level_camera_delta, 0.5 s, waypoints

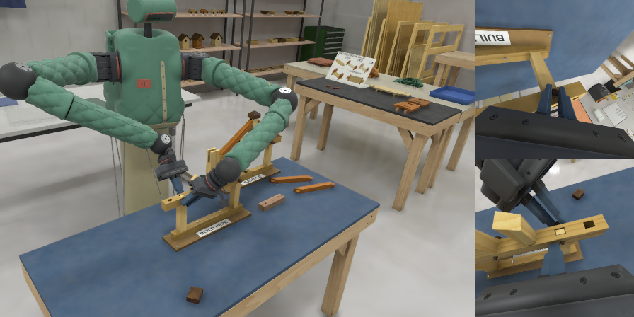R -155 729 1162, 46 73 -51, -75 0 -66, 0. L -127 731 1108, -67 73 9, -62 -50 -60, 13. Base. Camera 1651, 3 44 90, 100 -8 0

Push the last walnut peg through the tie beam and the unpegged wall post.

R498500501500500500500 L502499501500500500515 B500500500
